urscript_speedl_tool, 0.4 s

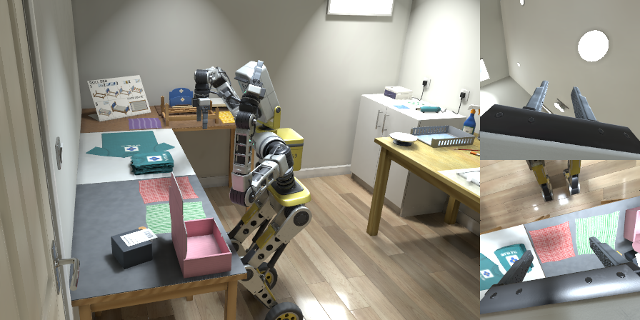R -148 595 1906, 0 100 0, 30 0 -95, 110. L 80 282 1611, 20 -83 52, 14 -51 -85, 46. Base. Camera 955, 2 38 93, 100 -4 0

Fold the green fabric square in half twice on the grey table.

speedl(in_tool([0.000, 0.000, 0.000, 0.00, 0.00, 0.00]), a=5) # right
rq_move(0) # right
speedl(in_tool([0.196, -0.154, 0.003, 1.07, 1.14, 0.82]), a=5) # left
rq_move(181) # left
set_base([0.000, 0.000, 0.000])
